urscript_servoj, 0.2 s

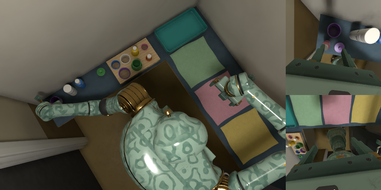R joints 119 12 -100 106 -95 95 -119, 347 5 412, 0 0 -100, 0 -100 0, 110. L joints -13 15 145 92 136 138 67, -278 543 130, 4 20 -98, 98 -19 0, 54. Torso joints 447. Base. Camera -31 123 1472, 11 11 -99, 73 -68 1
servoj([2.0827, 0.2152, -1.7485, 1.8571, -1.6502, 1.6573, -2.0799]) # right
rq_move(0) # right
servoj([-0.2210, 0.2539, 2.5305, 1.6073, 2.3761, 2.4062, 1.1735]) # left
rq_move(130) # left
set_torso([0.447])
set_base([0.000, 0.000, 0.0000])

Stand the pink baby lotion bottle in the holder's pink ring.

servoj([2.0828, 0.2157, -1.7490, 1.8580, -1.6509, 1.6570, -2.0795]) # right
servoj([-0.2693, 0.2699, 2.5595, 1.5137, 2.4448, 2.3096, 1.2161]) # left
